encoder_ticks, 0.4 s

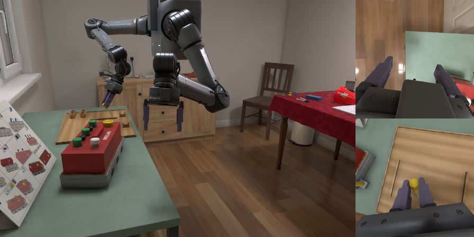R joints 91 18 -123 132 -63 -53 -1, 354 -65 149, 50 17 -85, 33 -94 0, 20. L joints -26 18 41 134 46 -108 9, 220 595 227, 16 41 -90, 98 -19 9, 94. Torso joints 576. Base. Camera 427 1364 511, -30 -90 -31, -95 31 1
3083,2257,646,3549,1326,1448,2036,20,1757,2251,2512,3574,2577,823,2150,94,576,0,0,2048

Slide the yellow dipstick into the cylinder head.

3105,2250,580,3558,1649,1364,1667,14,1758,2251,2513,3574,2577,823,2150,94,576,0,0,2048
